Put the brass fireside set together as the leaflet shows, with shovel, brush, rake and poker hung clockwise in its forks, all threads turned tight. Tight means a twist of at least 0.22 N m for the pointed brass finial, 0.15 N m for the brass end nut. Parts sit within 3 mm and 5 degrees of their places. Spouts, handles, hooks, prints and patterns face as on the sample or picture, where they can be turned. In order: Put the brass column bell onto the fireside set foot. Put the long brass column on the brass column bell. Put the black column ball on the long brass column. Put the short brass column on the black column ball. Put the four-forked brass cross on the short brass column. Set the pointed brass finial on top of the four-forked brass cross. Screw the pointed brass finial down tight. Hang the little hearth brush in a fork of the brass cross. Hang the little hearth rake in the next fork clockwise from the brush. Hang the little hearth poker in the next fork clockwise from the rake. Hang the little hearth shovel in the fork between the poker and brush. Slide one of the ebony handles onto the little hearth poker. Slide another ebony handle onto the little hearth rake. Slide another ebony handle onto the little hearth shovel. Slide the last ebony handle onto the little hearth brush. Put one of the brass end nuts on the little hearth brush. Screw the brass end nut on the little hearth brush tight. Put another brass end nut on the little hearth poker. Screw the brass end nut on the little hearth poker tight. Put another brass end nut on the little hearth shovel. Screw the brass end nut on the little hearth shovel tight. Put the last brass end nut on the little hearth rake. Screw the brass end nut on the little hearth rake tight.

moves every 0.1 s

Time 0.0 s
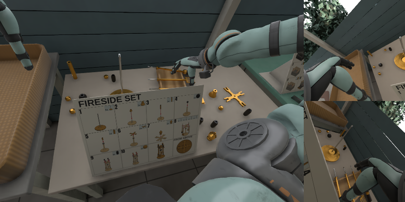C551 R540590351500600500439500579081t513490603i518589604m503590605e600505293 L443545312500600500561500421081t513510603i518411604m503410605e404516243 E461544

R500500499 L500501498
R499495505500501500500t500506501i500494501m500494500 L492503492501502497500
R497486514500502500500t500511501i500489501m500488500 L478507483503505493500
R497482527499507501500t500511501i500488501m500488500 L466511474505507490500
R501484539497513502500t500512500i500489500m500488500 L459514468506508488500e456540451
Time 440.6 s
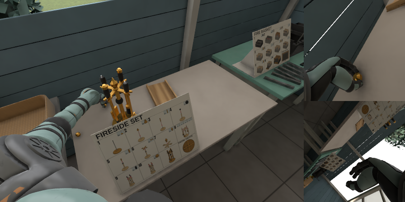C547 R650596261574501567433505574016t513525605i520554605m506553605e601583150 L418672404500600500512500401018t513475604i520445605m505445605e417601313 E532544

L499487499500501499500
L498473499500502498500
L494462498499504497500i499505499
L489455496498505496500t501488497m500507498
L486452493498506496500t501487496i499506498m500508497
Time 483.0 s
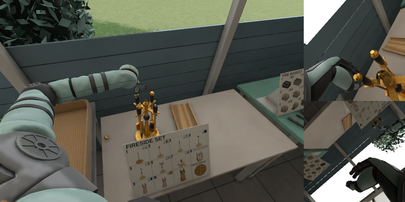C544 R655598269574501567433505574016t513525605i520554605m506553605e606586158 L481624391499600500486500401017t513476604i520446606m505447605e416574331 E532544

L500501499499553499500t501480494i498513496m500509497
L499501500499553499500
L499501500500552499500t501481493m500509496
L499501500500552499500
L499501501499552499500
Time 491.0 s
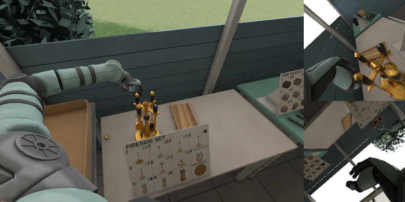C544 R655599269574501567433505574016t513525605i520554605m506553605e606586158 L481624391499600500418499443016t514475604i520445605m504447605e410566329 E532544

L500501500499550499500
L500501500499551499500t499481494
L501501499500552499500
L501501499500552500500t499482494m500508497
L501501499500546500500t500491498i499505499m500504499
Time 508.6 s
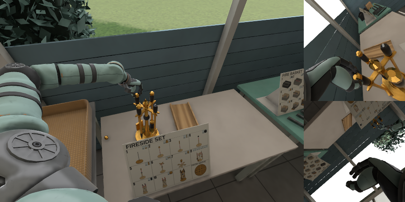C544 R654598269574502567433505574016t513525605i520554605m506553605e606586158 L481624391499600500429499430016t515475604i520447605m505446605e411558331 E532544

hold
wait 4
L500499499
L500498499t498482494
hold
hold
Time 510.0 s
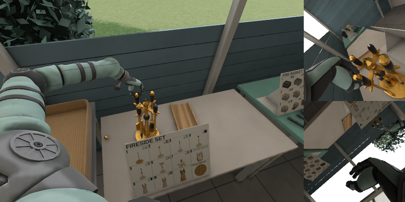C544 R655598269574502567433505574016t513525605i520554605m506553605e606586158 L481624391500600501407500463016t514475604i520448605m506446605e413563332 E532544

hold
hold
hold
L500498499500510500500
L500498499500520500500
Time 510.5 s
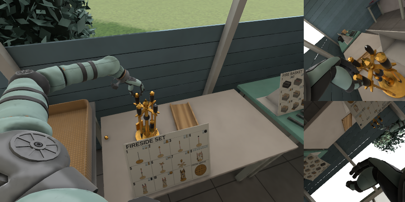C544 R655598269574501567433505574016t513525605i520554605m506553605e606586158 L481624391500600500402500478016t514476604i520448605m506447605e414565332 E532544

L500498499500523501500
L500498499501522501500
L500498499501514500500
L500498499500505500500t495477491m499509496
hold
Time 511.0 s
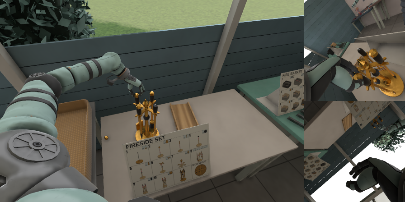C544 R654598269574502567433505574016t513525605i520554605m506553605e606586157 L481624391500600501400500507016t516476604i520447605m506447605e420568335 E532544

hold
L500498499500513500500
L500498499500524500500
L501498499500518501500
Lt493478491
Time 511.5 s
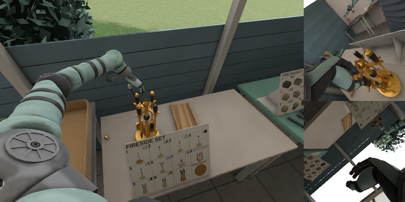C544 R654598269574502567433505574016t513525605i520554605m506553605e606586157 L481624391500600500404500528015t517475604i519447605m505448605e426570337 E532544

hold
L500498499
hold
L500498499500502500500t491478491
L500498499500511500500
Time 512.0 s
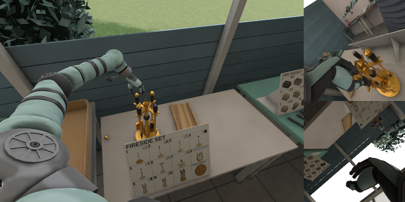C544 R655598269574502567433505574016t513525605i520554605m506553605e606586158 L481624391500600500405500532015t516475604i519447605m505448605e427570337 E532544

L500498499500519500500
L501498499500515500500
Lt490478491
hold
hold
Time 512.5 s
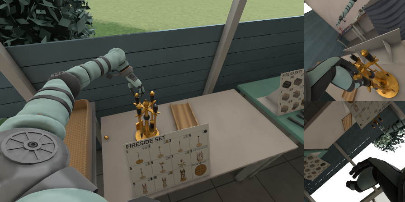C544 R655598269574501567433505574016t513525605i520554605m506553605e606586158 L481624391500600500411500546015t517475604i519447605m505448605e433570339 E532544

L500498500501491500500t490480492i499510497m500508497e488494497
L500498500501483500500t495487496i500507498m500505498
L500498499500488500500t498495499i500502499m500502499
Lt501500500i499499500m500500499
Lt501501500i499498500m500499500
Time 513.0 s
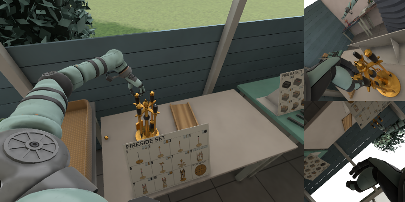C544 R655598269574501567433505574016t513525605i520554605m506553605e606586158 L481624391500600500405500531019t516477605i520446605m505446605e427569338 E532544

Lt501501500i499498500m500499500
Lt500502500i500498500m500498500
Lt499504500i500495500m500495500
Lt498506499i501493500m500493500
Lt497505500
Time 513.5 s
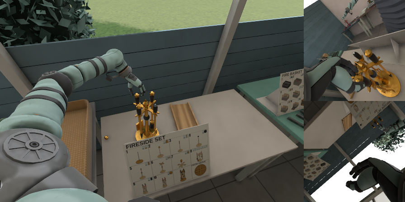C544 R655599269574501567433505574016t513525605i520554605m506553605e606586158 L481623391500600500405500531031t515483604i520440605m505440605e427569338 E532544

Lt497502500
hold
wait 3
L499502499
hold
hold
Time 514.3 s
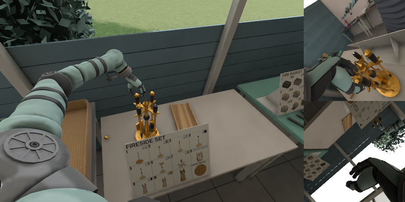C544 R655599269574502567433505574016t513525605i520554605m506553605e606586158 L481624391500600500405500531034t513484605i520438605m505438605e427569338 E532544

hold
L500502500500511500500
L500502500500521500500t500496500i500503500m501503500
L500502500500516500500t500494500i500505500m501505500
L500501500500507500500t500494500i500505500m500505500
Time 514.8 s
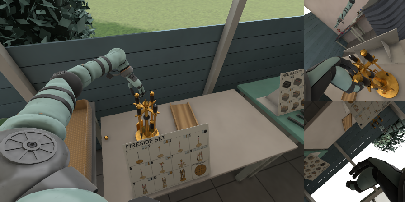C544 R654599269574502567433505574016t513525605i520554605m506553605e606586158 L481624391500600500414500550026t513480605i520441605m506441605e433570340 E532544

Lt500495500i500505500m500505500
Lt499500500i500505500m500505500
Li500505500m500505500
Lt500501500i500505500m500500499
Li500505500m500499500
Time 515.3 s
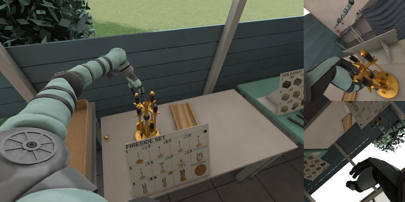C544 R655599269574501567433505574016t513525605i520554605m506553605e606586158 L481624391500600500414500551021t513480605i520447606m505446605e435570340 E532544

L499501500t501493498i499501499m500503499
Lt501488497i499503498m500506498
Lt500492498i499502499m500504499
Lt500492499i499504499
Lt500491498i499505499m500504499
hold
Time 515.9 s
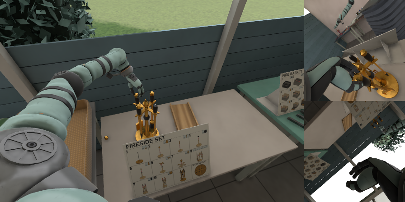C544 R655599269574502567433505574016t513525605i520554605m506553605e606586158 L481624391500600500414500551019t513478604i520447605m506446605e435570340 E532544

L500500499500498501500
L500499499500494501500m499505498
L499498499500490500500
L499498499500488500500
L499499499500490500500t501489497i499506498m500506498
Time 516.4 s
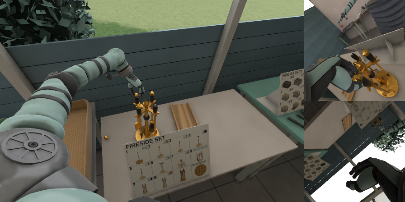C544 R655599269574502567433505574016t513525605i520554605m506553605e606586158 L481624391499600500408499539018t513477604i520447605m505447605e430570339 E532544

L500500499500495499500t501488497i499507498
L500501499t501487497m500507498
L500502499500500500500t500491498i500505498m500505498
hold
hold
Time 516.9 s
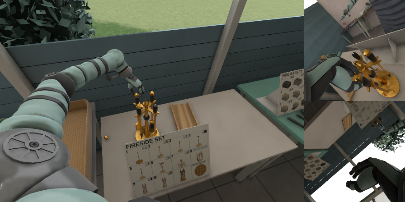C544 R654599269574502567433505574016t513525605i520554605m506553605e606586158 L481624391500600500406500535018t512478605i520447605m505447605e428570338 E532544

Li499504499
Lt501493498i499503499m500503498
Lt500497500i500501500m500501500
Lt500501500i501500500m500499500
Lt500501500i500499500
Lt500501500i500498500m500498500
Lt500502500i500497500m500497500
Lt500505500i500494500m500494500
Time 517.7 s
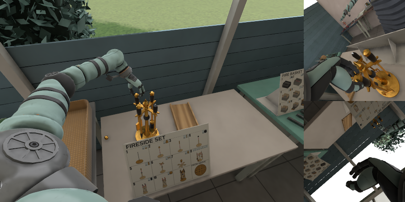C544 R655599269574501567433505574016t513525605i520554605m506553605e606586158 L481624391500600500406500535023t512480605i521445605m505444605e429570338 E532544

Lt500506500i500493500m500493500
Lt500503500
Li499497500
hold
Lt501499500
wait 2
L500501500t500494500i500504500m500505500
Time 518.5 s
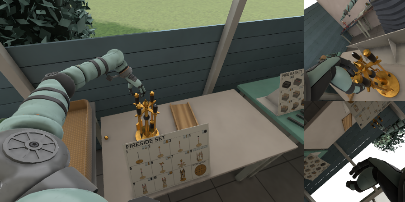C544 R655599269574502567433505574016t513525605i520554605m506553605e606586158 L481624391500600500406500535034t513484605i520438605m505438605e429570338 E532544

L501501500500499500500
Lt500494500i500504500m500505500
L500501500500500500500t500499500i500504500m500505500
Lt500501500i500504500m500505500
Li500504500m500505500
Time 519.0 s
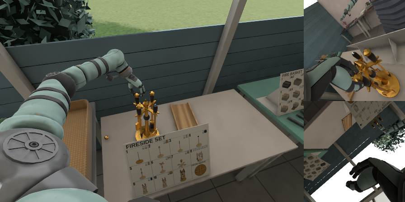C544 R655599269574501567433505574016t513525605i520554605m506553605e606586158 L481624391500600500406500535023t513480605i520444605m505445605e429570339 E532544

Li500504500m500505500
Li500504500m500505500
Li500505500m500501499
L499500499i500505500m500500499
L499499499t500494499i500501500m500502499
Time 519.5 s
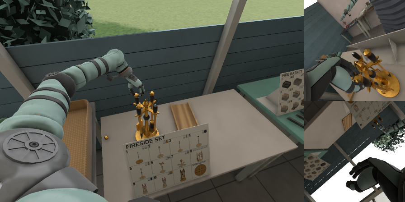C544 R654599269574502567433505574016t513525605i520554605m506553605e606586158 L481624391500600500406500535020t513482605i520449606m505449605e429570338 E532544

L499498499501501499500t501489498i499502499m500505499
L499498499t501488498
L499498499500500500500t501489497i499504498m500506498
L500499499t501488497i499506498
L500500499t501488497i499507498m499507497
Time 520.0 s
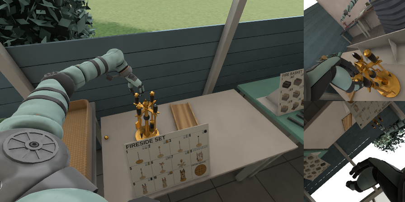C544 R655599269574502567433505574016t513525605i520554605m506553605e606586158 L481624391500600500406500535018t513479605i520448605m506449606e428570338 E532544

L500502499t501486497i499507498m499508497
Lt501486496m499508496
L499501499
hold
Li499507497m500507497
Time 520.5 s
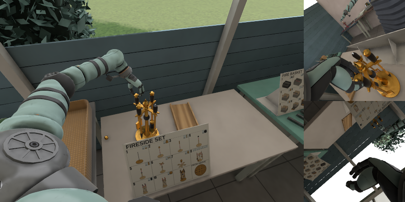C544 R655599269574502567433505574016t513525605i520554605m506553605e606586158 L481624391500600500406500535017t513479604i520448605m505450605e428570338 E532544

hold
Lt500489497i499505498m500505498
Lt500496499i500502500m500502499
Lt500501500i500499501m500499500
Lt500501500i500498500m500499500
Lt500501500i500498500m500498500
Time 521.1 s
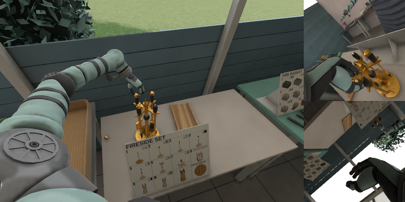C544 R655599269574502567433505574016t513525605i520554605m506553605e606586158 L481624391500600500406500535020t513481605i520447606m505449605e428570338 E532544

Lt500502500i500497500m500498500
Lt500505500i500493500m500492500
Lt500507500i500492500m500489500
Lt500504500m500491500
Lt500500499m500496500
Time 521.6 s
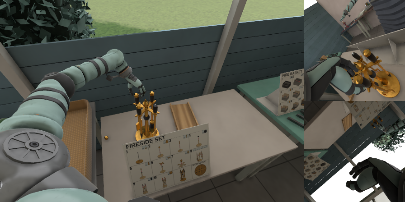C544 R655599269574501567433505574016t513525605i520554605m506553605e606586158 L481624391500600500406500535036t513487605i520438606m505438605e428570338 E532544

Lt500498500
Lt500498500
hold
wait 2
Li500502500
L500501500t500495500i500506500m501505500
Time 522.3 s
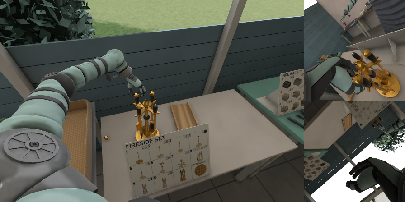C544 R655599269574502567433505574016t513525605i520554605m506553605e606586158 L481624391500600500406500535034t513484604i520438606m505438605e428570338 E532544

L500501501500501500500
L500501501500502500500t500495500i500506500m500505500
Lt500501500i500506500m500505500
Li500506500m500505500
Li500506500m500505500
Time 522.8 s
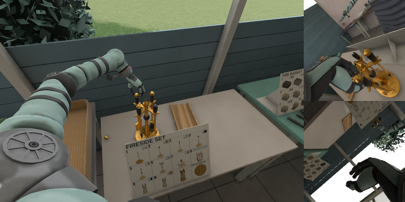C544 R654599269574502567433505574016t513525605i520554605m506553605e606586158 L481624391500600500407500537023t513482605i520447606m506445605e430570339 E532544

Li500507500m500506500
Li500501500m500506500
Li499500499m500506500
Lt500497500i499503499m500501500
Lt500492499i499507498m500502498
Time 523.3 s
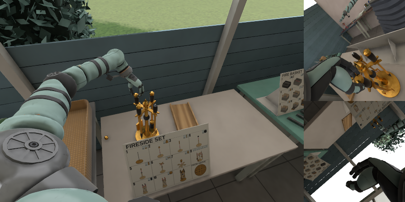C544 R654599269574502567433505574016t513525605i520554605m506553605e606586158 L481624391500600500407500537020t513484605i520450606m506451606e429570339 E532544

L499500499500499500500t500489498m499503497
L499498498500498500500t501488498i499507498m499504498
L499498498500497500500
L500499499500497500500t502488497i498508497m500505498
L500500499t502487497i498509497
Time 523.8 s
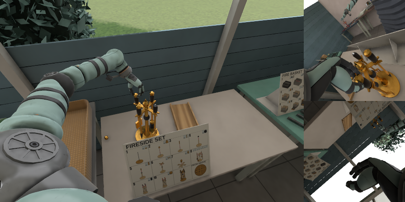C544 R655598269574502567433505574016t513525605i520554605m506553605e606586158 L481624391500600500406500534018t512481605i521451606m505451605e428570338 E532544

Lt502486497i498510497m500506497
L500501499
L500502499
hold
hold
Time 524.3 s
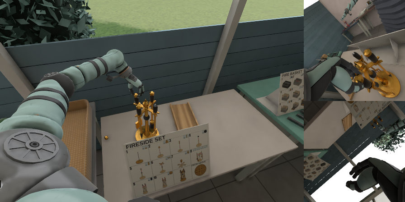C544 R655599269574501567433505574016t513525605i520554605m506553605e606586158 L481624391500600500406500533017t512481604i521452606m505452605e428570338 E532544

hold
L499501500
L499501500500496500500
L499500499500489500500
L499500499500488500500t503485496m500505498
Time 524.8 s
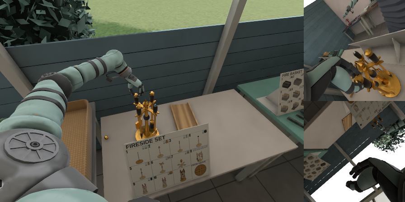C544 R654599269574502567433505574016t513525605i520554605m506553605e606586158 L481624391500600500403500526017t512481604i521452606m505452605e425570337 E532544

L499501499
L500502499500498500500t502492499i498505498m500503499
Lt500499500i500501500m500501500
Lt500501500i500499500m500499500
Lt500501500i500498500m500498500
